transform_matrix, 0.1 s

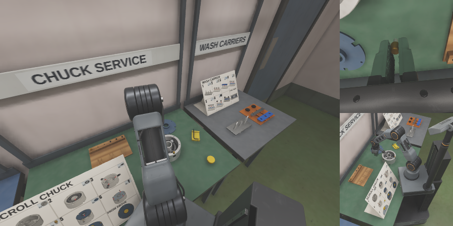R 391 -302 127, 0 0 -100, 46 89 0, 10. Base. Head -59 41. Camera -17 94 765, 39 -65 -65, -86 -51 0
matrix: -0.890 0.455 -0.004 0.391 0.455 0.890 -0.003 -0.302 0.002 -0.005 -1.000 0.127; gripper: 0.010
base: 0.000 0.000 0.000
head: -1.035 0.713

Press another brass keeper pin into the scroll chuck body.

matrix: -0.890 0.455 -0.008 0.341 0.455 0.890 -0.001 -0.339 0.007 -0.005 -1.000 0.133; gripper: 0.000
